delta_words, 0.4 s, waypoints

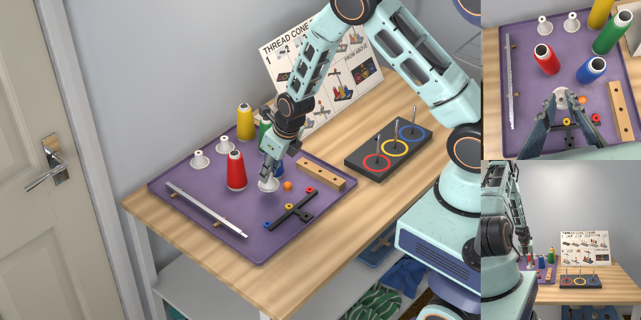R -8 1194 1348, -26 94 22, 62 -1 78, 23. Base. Camera 1287, -4 65 76, 100 7 0

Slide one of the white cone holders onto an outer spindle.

R right 136 up 55 away 69 cw 17 close 6 B500500500
